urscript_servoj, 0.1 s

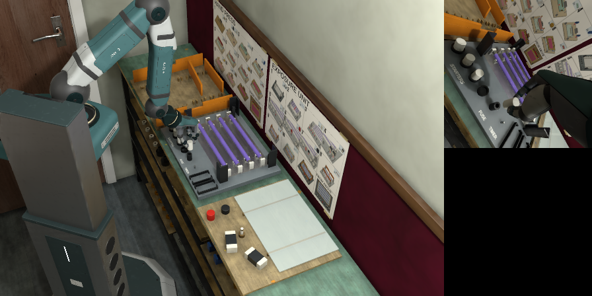R joints 46 48 142 -47 -17, 322 -263 932, -10 -15 -98, 84 -54 0, 7, tips 16 30 124, 16 61 125, 7 44 63. Torso joints 811. Base. Camera -989 -807 2225, 70 22 -68, 31 -95 0
servoj([0.8002, 0.8299, 2.4717, -0.8225, -0.2917])
rq_move(236)
set_thumb([0.016, 0.030, 0.124])
set_index([0.016, 0.061, 0.125])
set_middle([0.007, 0.044, 0.063])
set_torso([0.811])
set_base([0.000, 0.000, 0.0000])

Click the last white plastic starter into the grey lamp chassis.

servoj([0.6853, 0.8864, 2.4405, -0.8520, -0.2854])
rq_move(255)
set_thumb([0.016, 0.040, 0.121])
set_index([0.018, 0.051, 0.122])
set_base([0.000, 0.000, -0.0003])
